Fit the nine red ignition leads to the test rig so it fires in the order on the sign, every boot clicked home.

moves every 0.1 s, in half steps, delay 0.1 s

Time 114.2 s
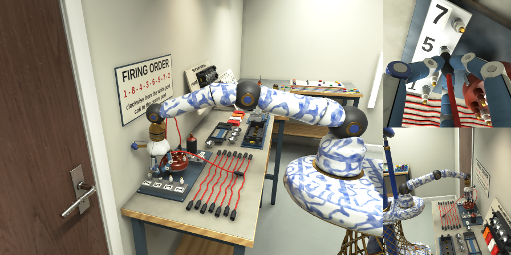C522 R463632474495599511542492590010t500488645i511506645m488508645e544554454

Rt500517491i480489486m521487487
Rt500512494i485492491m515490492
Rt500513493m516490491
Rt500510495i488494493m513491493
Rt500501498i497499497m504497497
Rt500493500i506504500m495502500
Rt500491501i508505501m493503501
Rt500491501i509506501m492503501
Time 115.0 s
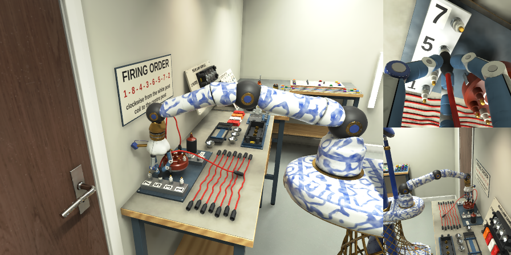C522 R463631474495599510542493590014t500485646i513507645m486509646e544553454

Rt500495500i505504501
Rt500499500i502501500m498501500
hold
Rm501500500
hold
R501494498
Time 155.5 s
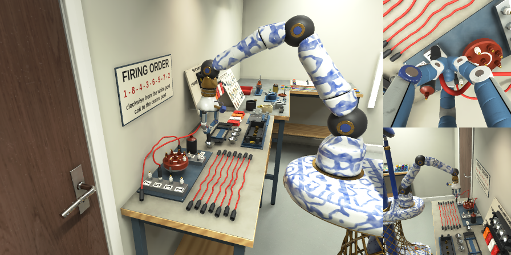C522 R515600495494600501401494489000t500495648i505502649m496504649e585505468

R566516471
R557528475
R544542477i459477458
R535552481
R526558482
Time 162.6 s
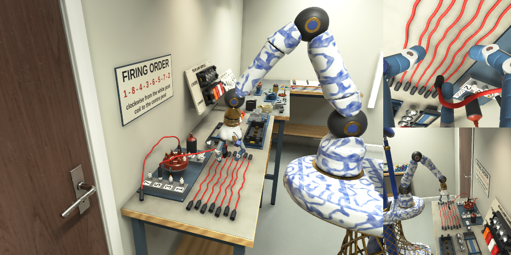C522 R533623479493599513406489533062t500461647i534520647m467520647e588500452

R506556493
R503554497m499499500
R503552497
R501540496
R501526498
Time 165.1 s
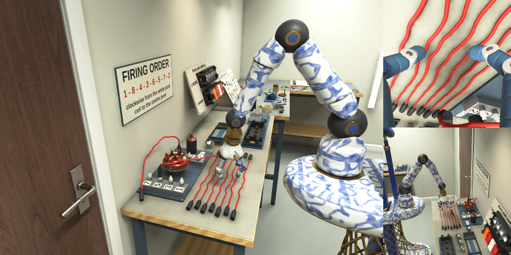C522 R534640477493599514406489533103t500461647i534520647m413551636e575508453

hold
hold
hold
R499504502508502500500
R501508504516502501500
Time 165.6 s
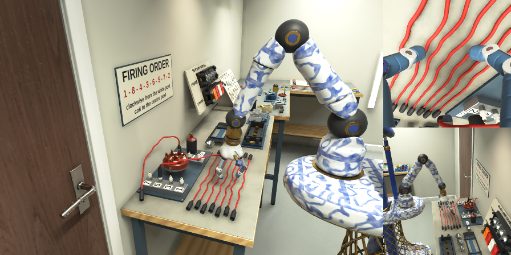C522 R534640477493599515406488533106t500461647i534520647m409553633e575508453

R498514506527502501500
R499518510535500502500
R497512512537500502500
R497502512532500503500
R497482512522502502500
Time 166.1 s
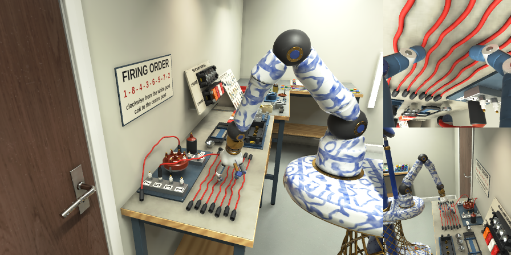C522 R533643480492592538407480530106t500461647i534520647m409553633e568515431

R499462512512500501500
R499448510
R498440508
R498432506e552454523
R499426504e557452525
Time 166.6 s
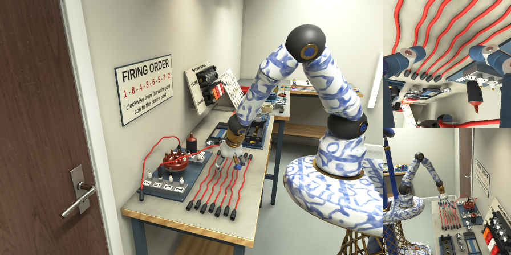C522 R533632482491589545407477528106t500461647i534520647m409553633e573512423

R499436504e548462520
R499454502
R499476502
hold
hold
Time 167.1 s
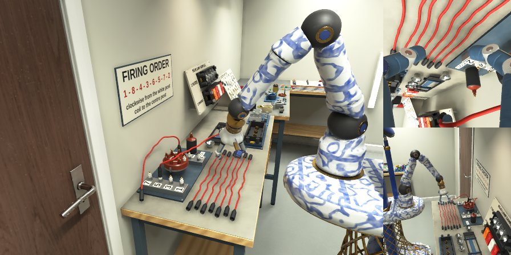C522 R533620483491589545407477528106t500461647i534520647m409553633e584503428

hold
R504516493490502499500
R510532486480502496500
R514546481471502494500
R517554476464500494500
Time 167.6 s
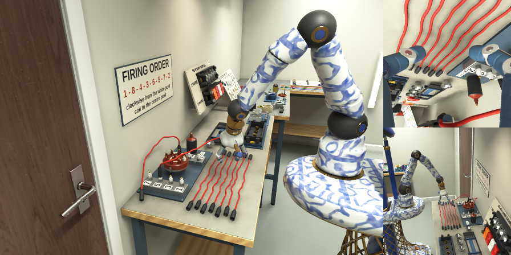C522 R534624481493593537407481531106t500461647i534520647m409553633e583503431

R515556475462500495500
R515556477464502496500
R510552486476502497500
R506550493488500499500
R501544496
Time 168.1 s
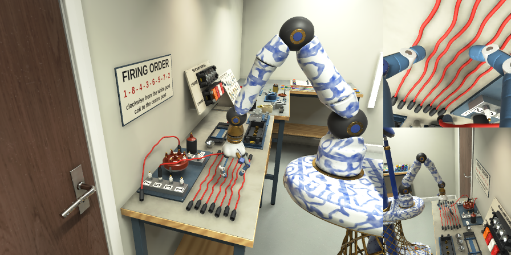C522 R537638475498599513406493534106t500461647i534520647m409553633e577507448

R496540499
R486526498
R474510497
R468500495
R466494496
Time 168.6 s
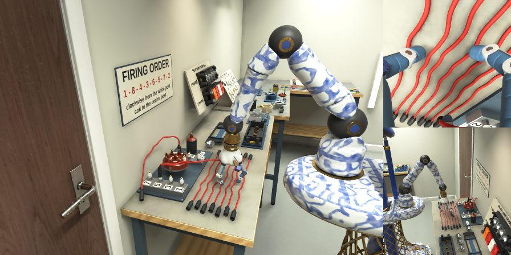C522 R533645474498599512406494534106t500461647i534520647m409553633e570512450

R467484499
R468474501
R474472503
R478478504
R489488503
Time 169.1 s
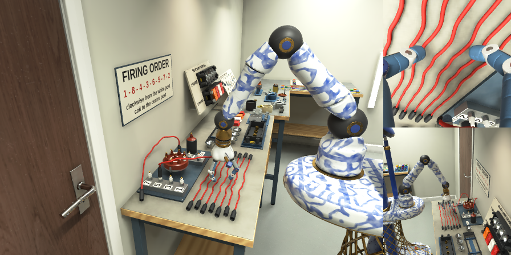C522 R526640474498599512406494534106t500461647i534520647m409553633e569512449

hold
hold
hold
R519508491
R537516481
R546518478
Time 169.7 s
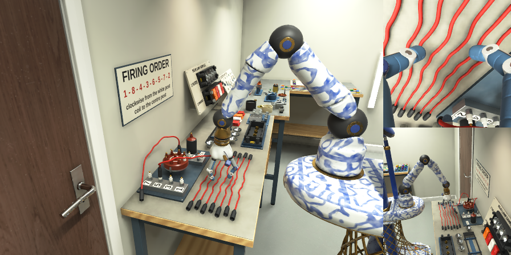C522 R526640474498599512406494534106t500461647i534520647m409553633e570512449

R546518478
R548518478502498501500
R545518480
R529510485
R512504495
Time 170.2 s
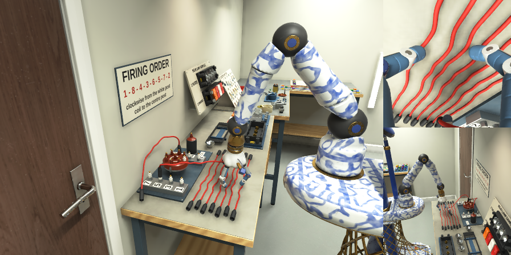C522 R538645468497599513406493533106t500461647i534520647m409553633e571510446

hold
hold
Rm497501498
Rm494503494
hold
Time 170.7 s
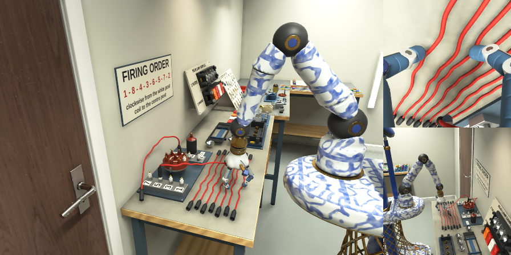C522 R539646468497599513406493533107t500461647i534520647m408554632e571510445

hold
hold
hold
hold
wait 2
R510500503
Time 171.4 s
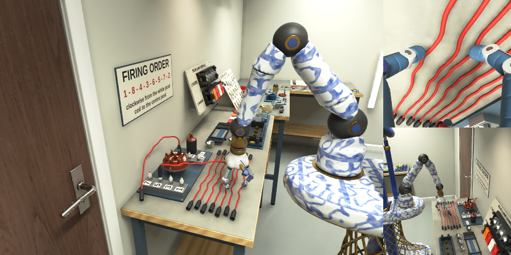C522 R539646468497599512406493533110t500461647i534520647m404556628e571510445

R520500504
R526498505
R526498505
R523500507
R525500507
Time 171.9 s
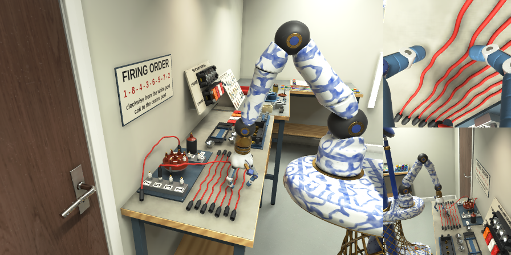C522 R544646469497599512406493533110t500461647i534520647m404557628e573509446

R526500505
R526498505
R516498502
R508500502m498499499
hold
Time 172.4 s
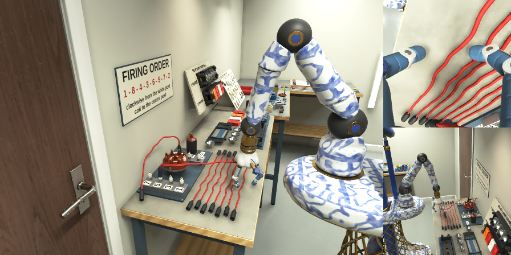C522 R549646470497599512406493533110t500461647i534520647m404557628e575508447

hold
hold
hold
hold
hold
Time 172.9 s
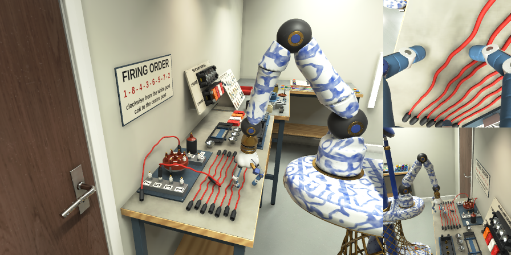C522 R549646470497599512406493533111t500461647i534520647m402556627e575508447

Rt500497500i490494501m509495508
Ri491495502m517490514
Ri491495502m517490514
Ri489494500m518489512
Ri488493499m519489510
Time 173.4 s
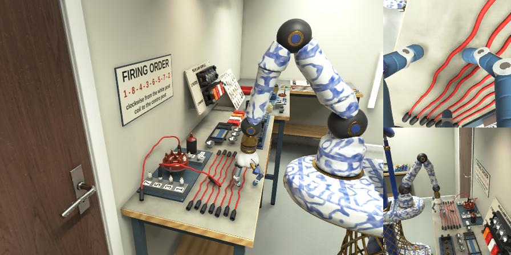C522 R549646470497599512406493533095t500459647i525515649m417548639e575508447

Ri488493498m520489509
Rm520489507
Rm520488505
Rm520488503
Rm520488502
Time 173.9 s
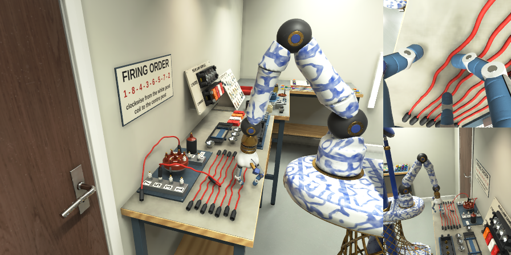C522 R549646470497599512406493533063t500458647i513507647m446531651e575508447

Rm520488500
Rm520489498
R500498500m520489497
R500488500m518490496
R498476499m515491497
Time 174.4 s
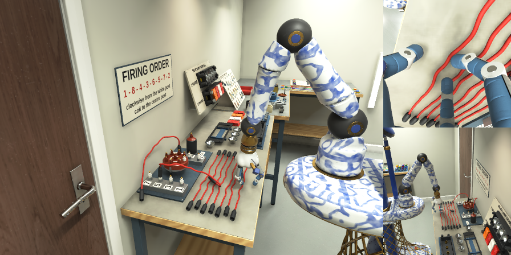C522 R549646470497599512406493533041t500458647i512507647m475515650e575508447

R490458497501498502500m511494497
R476444491503494503500m507496498
R455436481505490504500
R436434476507486506500
R419436469509486507500
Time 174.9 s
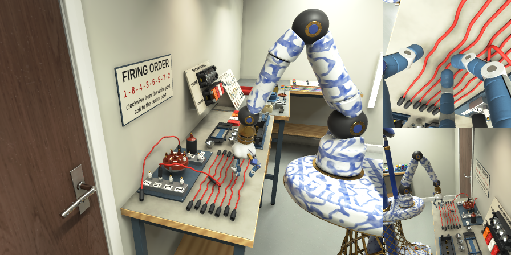C522 R543633467494599515405490528030t500458646i512507647m488507647e584502443

R412438465509486507500
R407440463509486507500
R406442465509484507500
R405450467510484507500
R405460467510486507500
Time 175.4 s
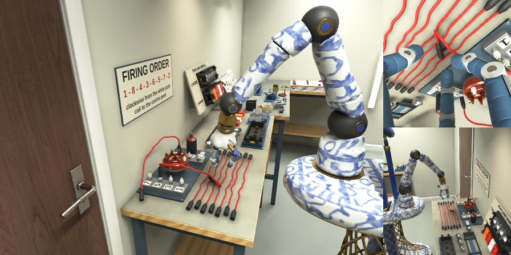C522 R520617459486597521403483514030t500458646i512507647m488507647e587501437

R400478472509486507500
R396496477509484507500
R391514481510484507500
R389526481510484507500
R390530483510486507500
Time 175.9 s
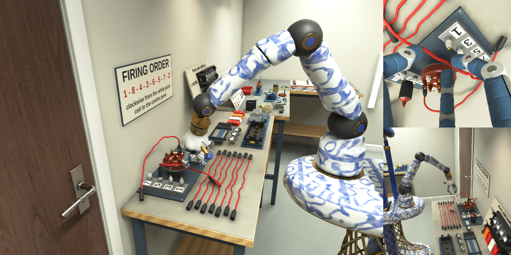C522 R493614452478594527403478500030t500458646i512507647m488507647e575509431

R390532485510486507500
R390532483510484507500
R390532483510484507500
R398536487510486507500
R407546492511486505500
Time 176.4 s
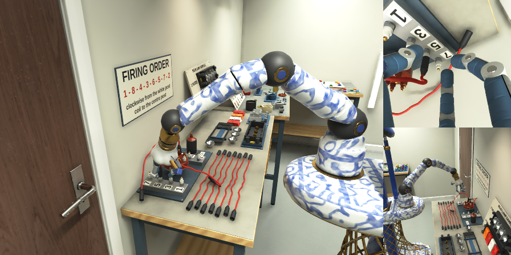C522 R464621448471590533404474485030t500458647i512507647m488507647e557528427

R428556498511488505500
R449562502509490507500
R471554506505492505500
R488540507
R496522505
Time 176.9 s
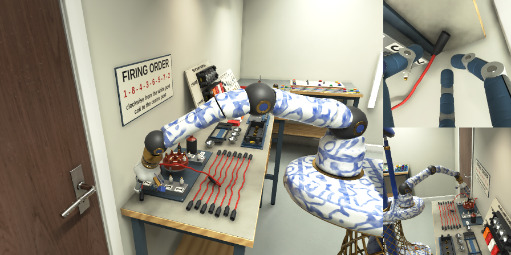C522 R449634448465586537407473476030t500458647i512507647m488507647e546549427

hold
hold
R501500502
R499502502502500501500
R496510507
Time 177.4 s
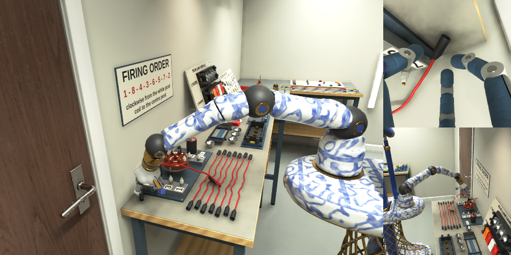C522 R449636448465586537407472475030t500458647i512507647m488507647e546551427

R490522512502500501500
R484536518504502499500
R480542519
R482540518
R488528513
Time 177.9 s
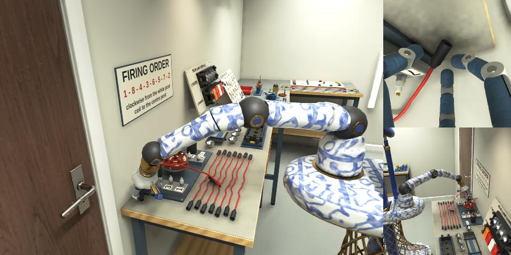C522 R445644452466585539407474476030t500458647i512507647m488507647e543560428

R491518510
R495512505
hold
R499504502
Rt500500501
hold
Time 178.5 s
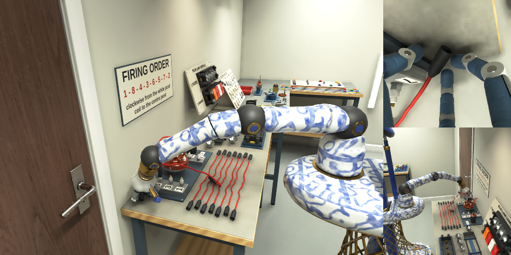C522 R444647454465585539407474475030t500459646i512507647m488507647e542567431

Rt500510501
Rt500510502
Rt500508503
Rt500508503
Rt500510501
Rt500514498
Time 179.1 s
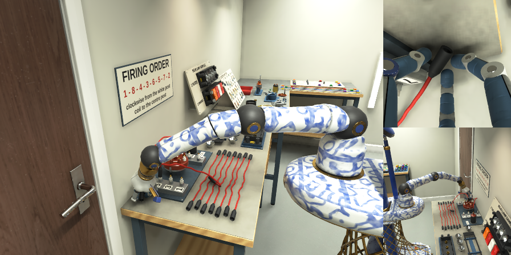C522 R444647454466585539407474475023t500470649i512507647m488507647e542567431

R498502499t500520494
Rt500517492
Rt500511494i499497499m500498500
Rt500503495i499493498m500493499
Rt500498496i498488497m500488498
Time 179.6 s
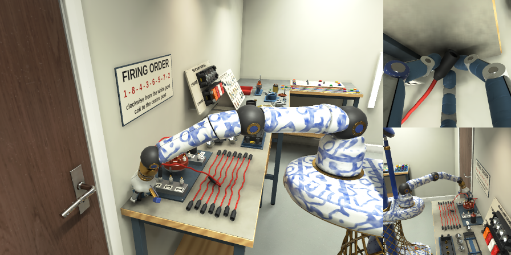C522 R444648454465585539407473475017t500483647i512511648m488511647e542567431

Rt500496497i498486496m501486497
Rt500497497i498486495m501487496
Rt500502499i498490496
hold
hold
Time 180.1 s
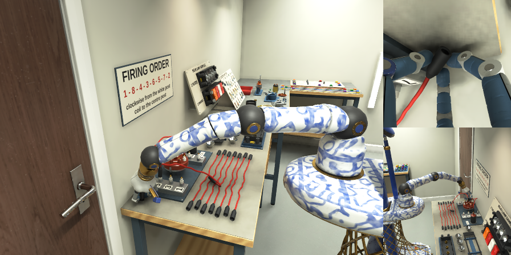C522 R444647454465585539407473475019t500471645i512500644m488500645e542567431

hold
R502490501
R503478503
R505458504
R507442504496498499500
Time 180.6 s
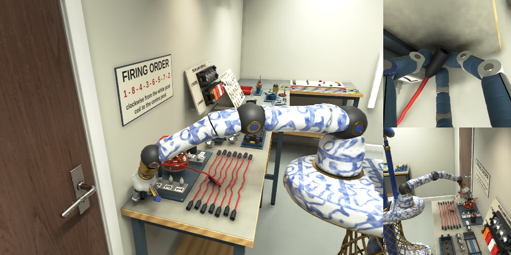C522 R444645454465585539407473475019t500471647i511499644m488499645e542565431

R511424505494498498500
R517412507492498498500
R521404508490496497500
R525400507488496497500
R534404505489494495500
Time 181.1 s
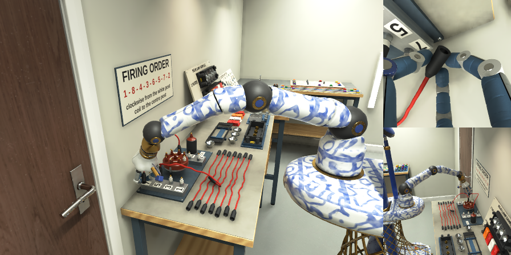C522 R447626455465587534407473475019t500471647i511499644m488499645e546547433

R546412505491494493500
R564428502491490493500
R581444500492488491500
R593456502492486491500
R597466503494484490500
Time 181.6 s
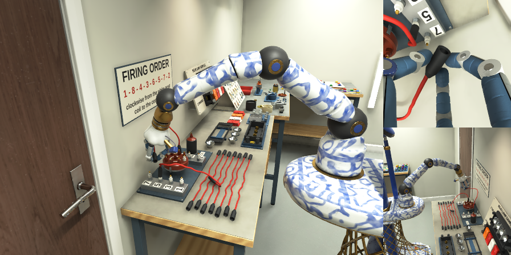C522 R461606456467591524408474470019t500471647i511499644m488499645e559523438

R602482508496482491500
R603492511498480491500
R604500515500478492500
R605504517502476494500
R604508523502474494500
